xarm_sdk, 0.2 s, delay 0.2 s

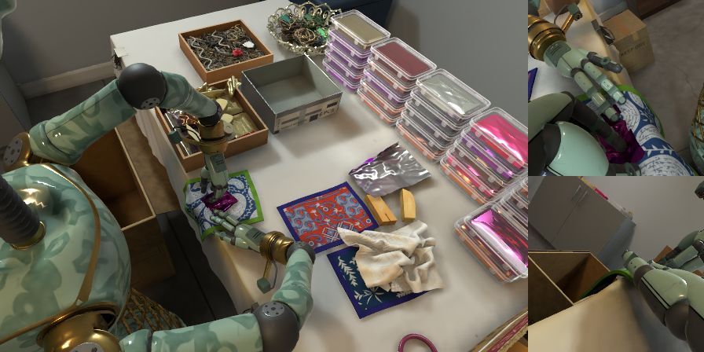R 355 0 714, -26 29 -92, -22 91 35, 25, tips 47 87 62, 22 120 81, 3 129 85. L 350 127 766, -33 10 -94, -17 97 16, 7, tips 12 -25 104, 13 -54 105, 6 -37 62. Camera 192 -335 1476, 34 50 -79, 87 -50 6
right.set_servo_cartesian([355.3, -0.2, 713.9, 159.1, -9.8, -162.8])
right.set_gripper_position(264)
right.move_thumb(46.7, 87.1, 62.3)
right.move_index(22.4, 120.5, 81.3)
right.move_middle(3.4, 128.9, 85.4)
left.set_servo_cartesian([350.2, 127.4, 765.8, 170.0, -17.7, -166.8])
left.set_gripper_position(79)
left.move_thumb(12.5, -25.2, 104.4)
left.move_index(12.7, -53.9, 105.3)
left.move_middle(5.6, -36.6, 61.9)

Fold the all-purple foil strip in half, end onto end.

right.set_servo_cartesian([355.8, -1.0, 711.7, 159.8, -10.1, -163.0])
right.set_gripper_position(230)
right.move_thumb(45.9, 87.5, 62.4)
right.move_index(22.1, 120.1, 81.7)
right.move_middle(2.3, 122.0, 92.5)
left.set_servo_cartesian([347.1, 135.1, 763.2, 169.8, -17.7, -166.8])
left.move_thumb(12.4, -25.3, 104.4)
left.move_index(12.5, -53.9, 105.4)
left.move_middle(5.6, -36.6, 61.5)
